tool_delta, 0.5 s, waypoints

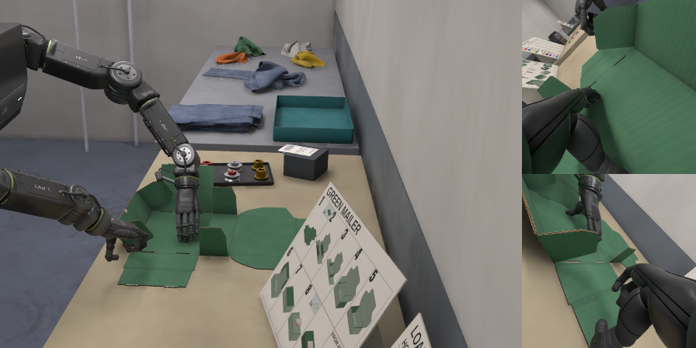R -295 740 1392, 13 99 7, 86 -15 48, 29, tips 13 11 90, 13 68 91, 6 36 62, -8 34 56, -17 33 50. L -196 791 1627, 1 100 -2, -8 2 100, 81, tips 13 32 88, 18 -110 89, 3 -112 90, -10 -111 87, -26 -104 71. Base. Camera 787, 1 36 93, 100 -2 0

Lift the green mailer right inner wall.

R489484512500499505499t500499500i500500500m500500500r500500500l500500500 L502503515497501500500t500491507i500500500m500527510r500500500l500499500 B500500500
